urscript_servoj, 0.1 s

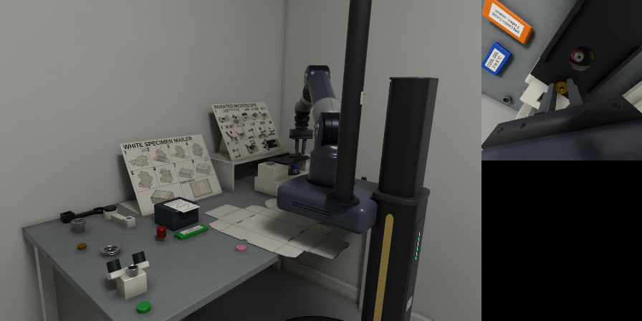R joints 48 67 44 0 69 167, 478 -468 925, 0 0 -100, 58 81 0, 23. Torso joints 571. Base. Camera -442 996 1265, 66 -72 -22, -74 -68 2
servoj([0.8424, 1.1655, 0.7697, -0.0001, 1.2072, 2.9195])
rq_move(201)
set_torso([0.571])
set_base([0.000, 0.000, 0.0000])

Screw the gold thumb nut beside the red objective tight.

servoj([0.8431, 1.1642, 0.7728, -0.0005, 1.2068, 2.9102])
rq_move(166)
set_base([0.000, 0.000, -0.0001])
